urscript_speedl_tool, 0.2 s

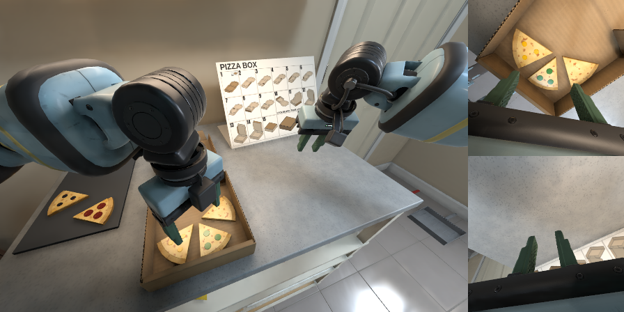R 204 257 359, 0 95 31, -100 -1 4, 30. L -69 275 161, 1 100 0, 62 -1 78, 83. Base. Head 3 39. Camera 361, 0 63 78, 100 0 0

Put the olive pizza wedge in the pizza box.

speedl(in_tool([0.000, 0.000, 0.000, 0.00, 0.00, 0.00]), a=5) # right
rq_move(185) # right
speedl(in_tool([0.205, -0.086, -0.020, -0.01, 0.00, -0.52]), a=5) # left
rq_move(63) # left
set_base([0.000, 0.000, 0.00])
set_head([0.00, 0.00])
